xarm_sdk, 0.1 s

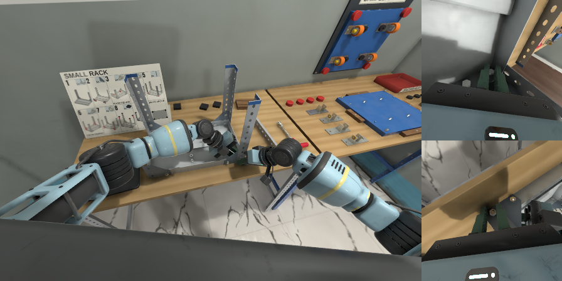R 513 -97 22, 30 51 -80, -25 86 45, 20. L 545 -79 25, -3 -73 -68, 20 -67 72, 12. Base. Head 5 49. Camera 143 6 575, 66 5 -75, 8 -100 0
right.set_servo_cartesian([513.4, -97.5, 22.5, 150.6, 22.8, -175.9])
right.set_gripper_position(155)
left.set_servo_cartesian([545.4, -78.5, 24.8, 133.5, 9.3, 6.8])
left.set_gripper_position(91)
base.move(0.0, 0.0, 0.0)
head.move(4.6, 48.7)

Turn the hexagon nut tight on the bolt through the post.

right.set_servo_cartesian([512.2, -95.1, 21.3, 173.4, 25.1, -166.4])
right.set_gripper_position(209)
left.set_servo_cartesian([544.8, -77.9, 25.7, 133.3, 9.5, 6.7])
left.set_gripper_position(0)
base.move(0.1, -0.2, 0.0)
head.move(4.7, 48.7)
